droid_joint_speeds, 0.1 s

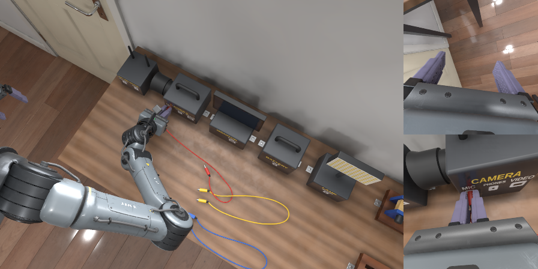R joints 5 56 -61 110 34 -46 -125, 452 -310 937, 78 -12 -62, -16 -99 0, 11. L joints -28 -8 -1 134 40 -108 11, 253 206 983, 4 -33 -94, -79 57 -23, 94. Torso joints 674. Base. Camera 89 -600 2110, 26 11 -96, 36 -93 -1

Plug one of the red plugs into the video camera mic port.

[0.00, -0.04, 0.00, 0.00, 0.06, -0.07, -0.02, 0.73, 0.00, 0.00, 0.00, 0.00, 0.00, 0.00, 0.00, 0.00, 0.000, 0.000, 0.000, 0.00]
